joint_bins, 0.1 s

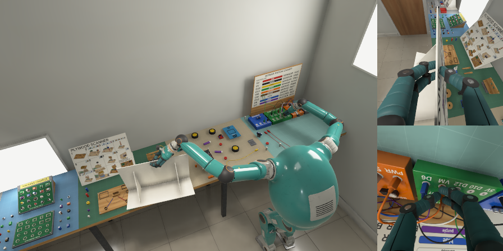R joints 65 74 -28 87 70 -68 -83, 659 -400 890, 55 7 -83, -26 96 -9, 0, tips 0 -7 144, 12 5 146, -12 11 146. L joints 81 134 -54 72 -103 73 -39, 287 850 1216, 15 77 -62, 98 -18 2, 0, tips 0 5 145, 12 -11 145, -12 -6 145. Torso joints 399. Base. Camera -690 878 2305, 73 -20 -66, -33 -94 -8

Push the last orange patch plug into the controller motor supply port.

129 128 128 128 128 127 128 35 128 127 129 128 129 128 128 129 128 128 128 128 128 128 128 128 0 128 128 128 128 128 128 128 128 128 128 128 128 128
